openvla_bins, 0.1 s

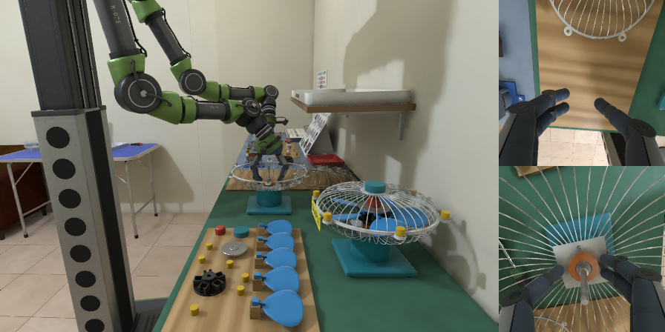R 69 44 1014, 4 97 25, -98 -2 20, 52, tips 0 -34 145, 12 34 147, -12 34 147. L 88 -79 1326, 3 97 25, -7 25 -97, 36, tips 0 27 146, 12 -26 146, -12 -26 147. Base. Camera 407, -3 -97 -25

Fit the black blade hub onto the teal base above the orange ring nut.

128 115 125 128 128 128 105 128 128 128 128 128 128 128 128 128 128 128 128 128 128 128 72 128 128 128 128 128 128 128 128 128 128 128 128
